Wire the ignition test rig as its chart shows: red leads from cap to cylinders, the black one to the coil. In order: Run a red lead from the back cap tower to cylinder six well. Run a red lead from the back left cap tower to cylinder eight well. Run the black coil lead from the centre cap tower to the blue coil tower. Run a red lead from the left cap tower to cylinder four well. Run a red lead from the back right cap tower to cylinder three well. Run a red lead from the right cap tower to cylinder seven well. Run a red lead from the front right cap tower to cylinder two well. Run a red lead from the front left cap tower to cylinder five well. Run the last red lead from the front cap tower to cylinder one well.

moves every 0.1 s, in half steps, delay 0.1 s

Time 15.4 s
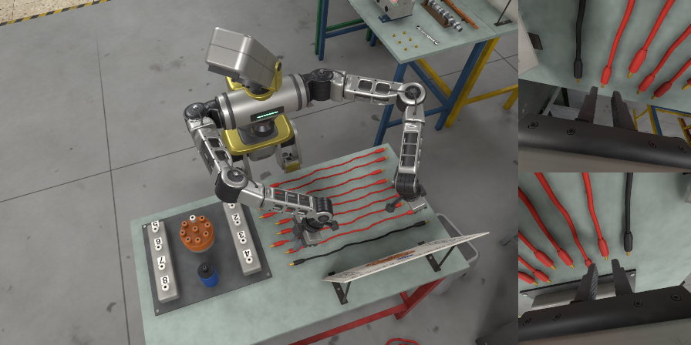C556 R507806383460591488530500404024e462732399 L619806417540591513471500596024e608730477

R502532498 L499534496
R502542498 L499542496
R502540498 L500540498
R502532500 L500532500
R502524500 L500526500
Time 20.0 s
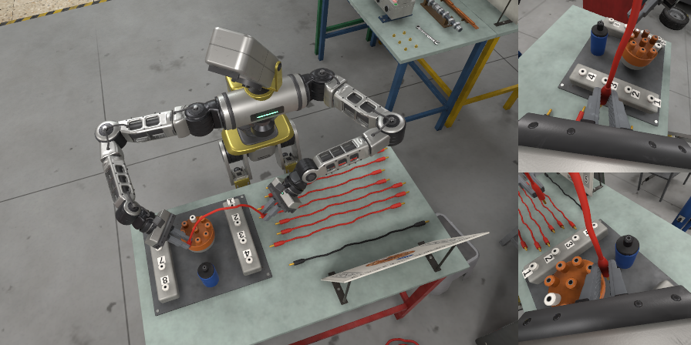C556 R420781376575563478477493403014e359735455 L480777395433564462452502588014e585729444

R396504522501510482500 L395482482491494518500
R397506524501510484500 L400480483491494518500e426546462
R397508528499510484500 L404480482491494516500e425542468
R398512532499510484500 L405480482491496516500e424544475
R408514530499510484500 L407484480493496516500e419544480
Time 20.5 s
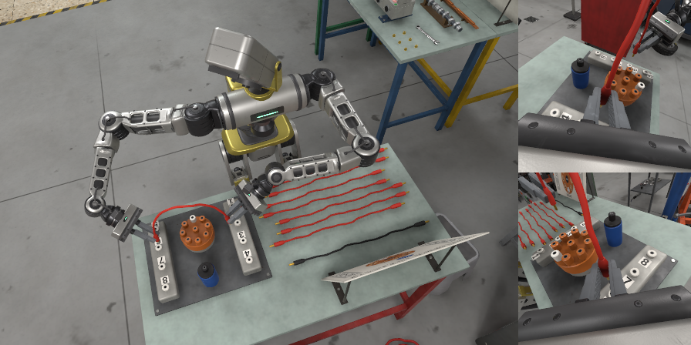C556 R389783384582548468465498406014e358738470 L449771391425548455448501586014e561743431

R448522517500508488500 L414498472494496511500e420540486
R492530499501504492500 L425512468495496507500e425530491
R524532488 L443524467e438520495
R536528484 L458528471e449512497
R534520488 L472522477
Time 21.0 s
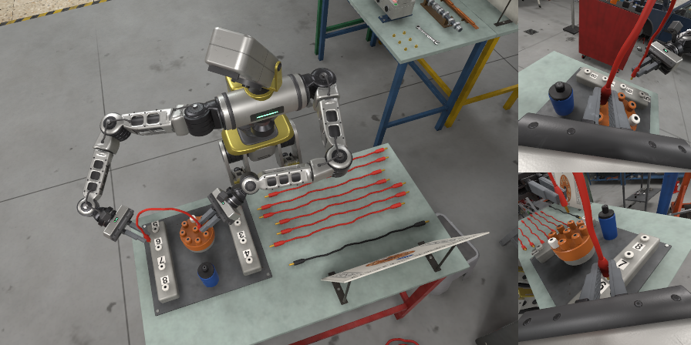C556 R386790385584542465462500408014e358741468 L430774384423542452447500585014e542749429

R525512492 L481516483
R515508495 L490510492
R506502497
hold
hold
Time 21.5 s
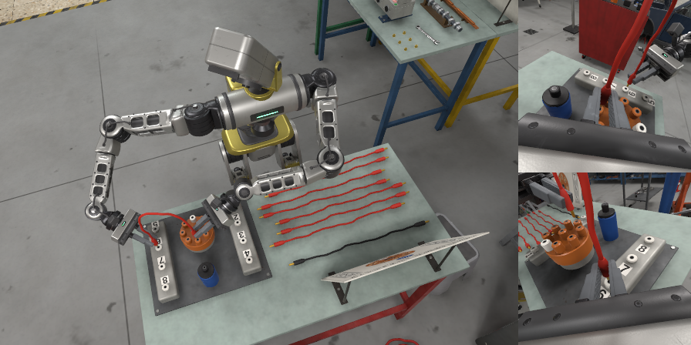C556 R390792383584542465462500408014e358740467 L427776382423542452447500584014e538750429

R500510500 L502508498498500502500
R498520500 L502518498
R498522498 L502524498
R500518498 L500520500
R500510500 L500512500
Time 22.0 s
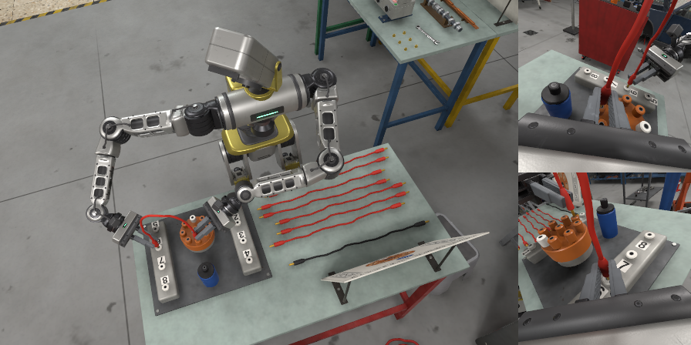C556 R390795383584542465462500408014e358741466 L427779382423541451447500585014e538753429

R498508500498502500500
hold
hold
R498502498
R498504498 L502506498
R498514500 L502516498
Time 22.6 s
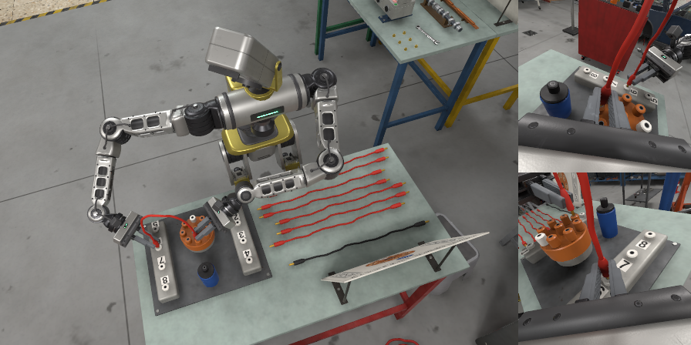C556 R390796383584541465461500408014e358741465 L427780382423540451447500585014e538754430

R498524500 L502526498
R500532500 L502534498
R500532500 L502534500
R500532500 L500534498
hold
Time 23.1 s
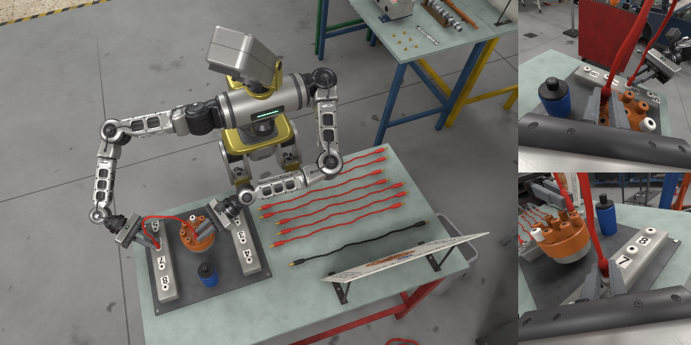C556 R390800383585539464461499408014e358742463 L427783382422538451447501585014e538758431

L500526498
hold
R500522502 L500524498
R500512502 L500512498
R500502500 L502502498e501476492
R500500502 L502498498
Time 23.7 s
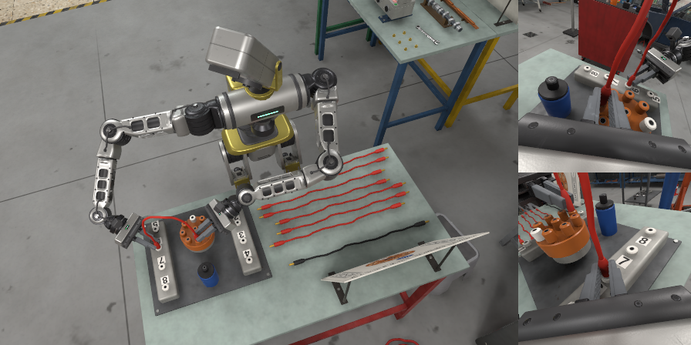C556 R390800383584540464461499408014e358742464 L427783382422539451447500585014e538758431

hold
R498498502 L502498500
hold
R498498502502498502510 L502498500500500500510
R498498502502498502507 L502498500500500500507
R500500500500500500500
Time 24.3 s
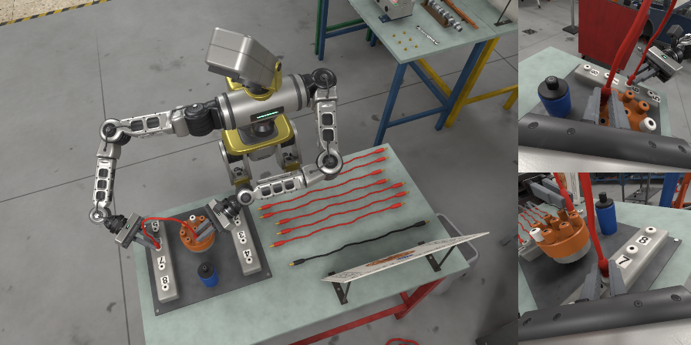C556 R390799383584542465461500408024e358741464 L427783382423541452447500585021e538756430

hold
R498500500 L502500502
R489494504 L511498506
R475488508 L522490512500500498500
R464470514500500502500 L532472521
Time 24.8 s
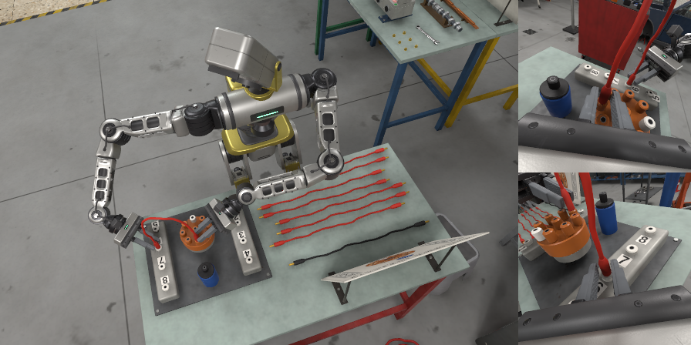C556 R389799384584541465462500408021e358741464 L428782382423541451447500585021e540755430

R459448519500500502503 L543452525502500498503
R466428526501498506500e499492543 L558442528503500495500
R483416531502496512500 L570446530505502491500e569436500
R515418538501494520500 L586468530507502484500e576424507
R542424543501490526500 L598494525512504476500e578422515
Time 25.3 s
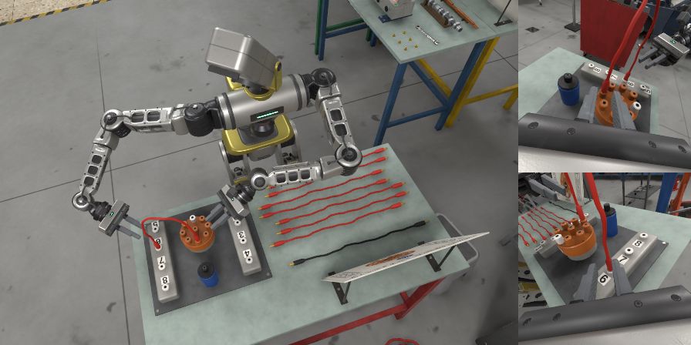C556 R380784390582546466463498407024e358739474 L442771389424545452447501585024e554746430

R556430543501488530500e504486532 L605508522514504473500e575430523
R560436540502488532500e509468539 L607512522514504473500e571434532
R563440534499490531500 L610514523513504471500
R564444529501488530500 L612516525515504471500
R565452521501488530500 L610518523515504471500
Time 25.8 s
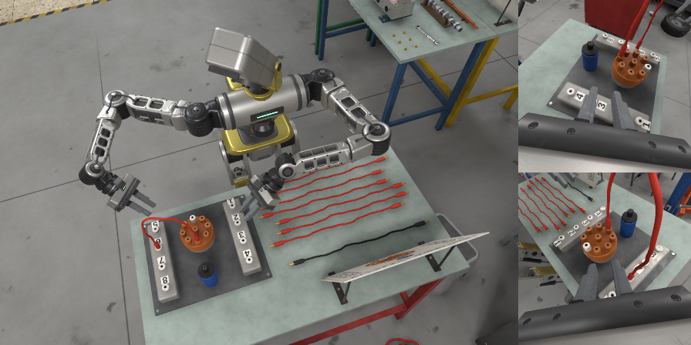C556 R395765401568568474473490404024e360730487 L470771395436566460450504587024e574728437

R566458517501488530500 L610518523513506471500
R567464513501488530500 L610518523513506471500
R566472509501488530500 L612518523516504473500
R568482504501490530500 L612520523516504473500e541480546
R571488502501490530500 L612520523513504471500e536482544
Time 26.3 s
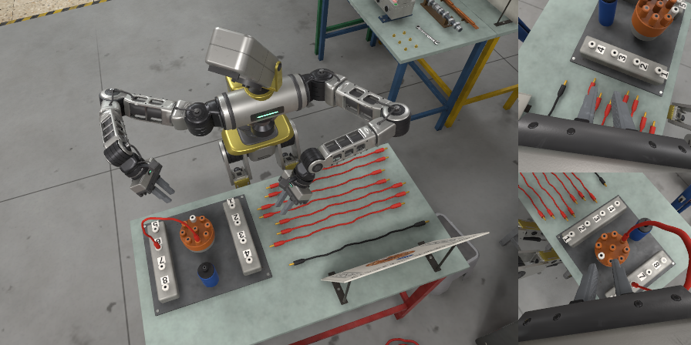C556 R412754405547586482488486402024e359723480 L500776401454584472455505589024e589723449

R575496497501488528500 L612522523513504471500e534492543
R574504493501488528500 L610524523514504473500e530496542
R569512490501492526500 L601522521514504473500
R563516491502494522500 L593520520512502476500
R567524488502492522500e577558348 L595522518512502476500
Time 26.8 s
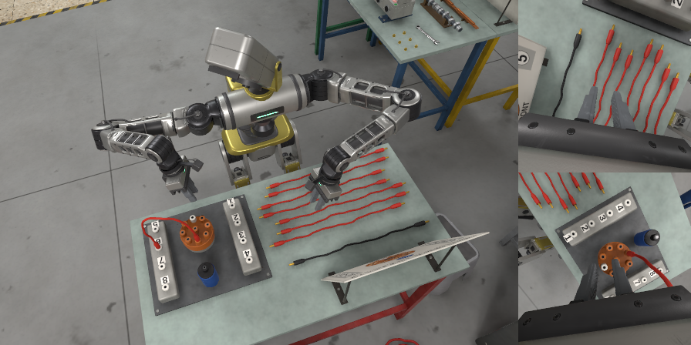C556 R432754404523596486501485401024e361730444 L529781408476596484460505591024e599720460

R577532487501490526500e594528364 L603526520512504476500
R582540484499490529500e600500385 L607528522512504474500
R582550484501490528500e598486408 L606530524512504474500
R580558484501490526500e596482424 L601530523512504474500
R578562482500490524500e596478436 L597530522512504476500
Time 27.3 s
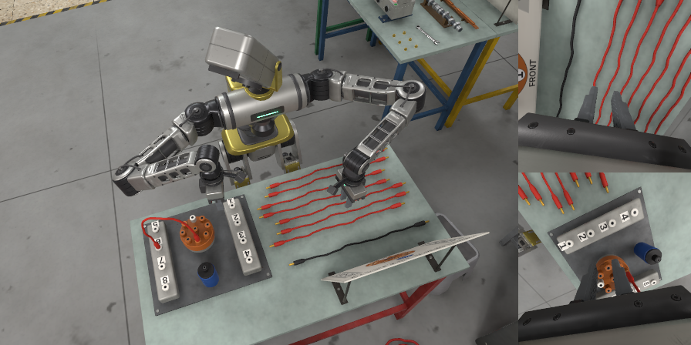C556 R452763399500599488513488401024e386736409 L556788413499600494464505593024e604721470

R576566483502490524500e595470451 L593530520512502478500
R576568483502492522500e596466459 L588528517510502478500
R574572483501492520500e602468468 L584530518510504478500
R572574483501492518500e601476476 L580530516509502480500
R568576484501492516500e605498484 L576530517509502480500
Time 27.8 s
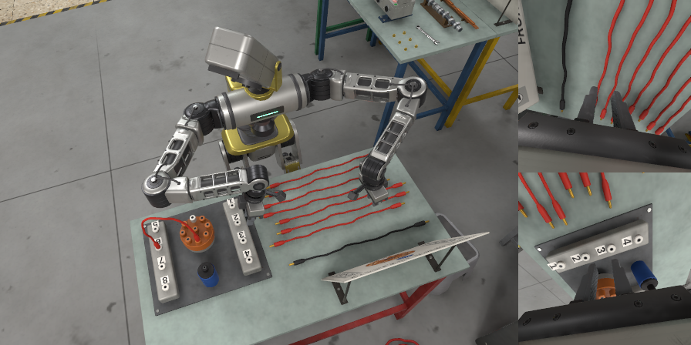C556 R473781394478597489523494403024e413729396 L582796418520598504467502595024e607723475

R568578484501494516500 L574530517509502480500
R563574487500494514500 L568528515509502482500
R555566488502494512500 L559524512507502484500
R543552492502496510500 L546518510504502489500
R533540494501496506500 L534514506503502491500
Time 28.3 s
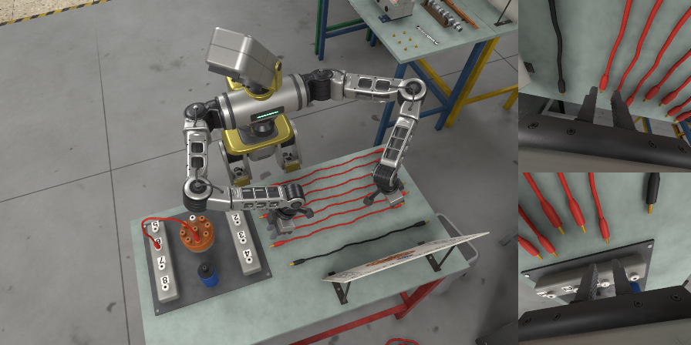C556 R490800390463592487529498404024e440733393 L601804422536593511469500595024e608726477

R522526496501498504500 L521510504
L508504501502500498500
hold
hold
hold
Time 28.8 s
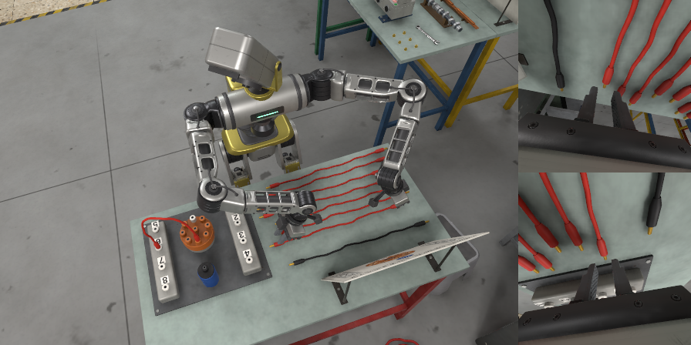C556 R494806389459590487530500405024e447737394 L606806423540591513470500595024e608727477

R500516500502500498500 L498516500
R502534500 L496532501
R500542500 L498540500
R502540500 L498540500
R500534500 L498534502
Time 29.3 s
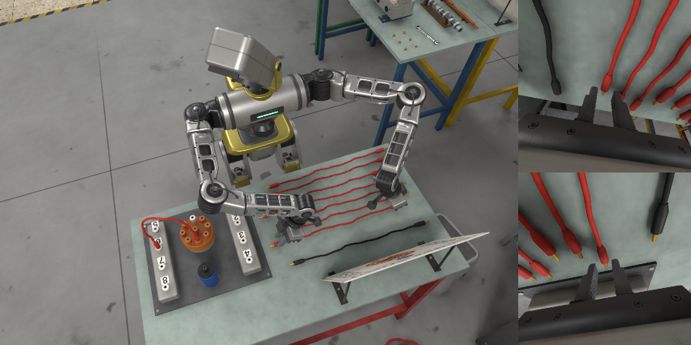C556 R495812389460591487530500405024e448740395 L605812423540591513470500595024e608729476

R500524500 L500524502498500498500
R500514500 L500514500
R500504500
hold
R500498500500500500476 L500498500500500500476
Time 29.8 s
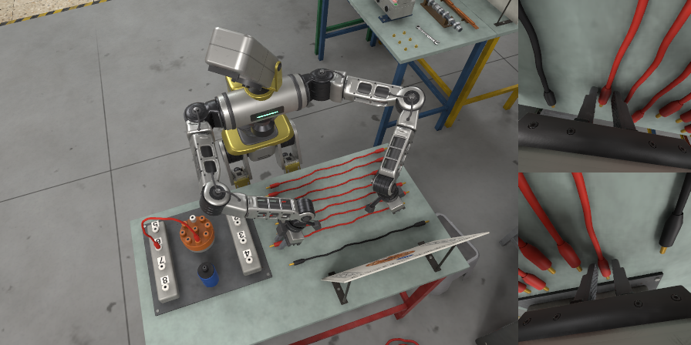C556 R495817389460591487530500405024e448743395 L605818423541591512470501595024e607732474

hold
R500500500 L500500500
hold
hold
hold
R502484500503500493500 L498484500499500506500
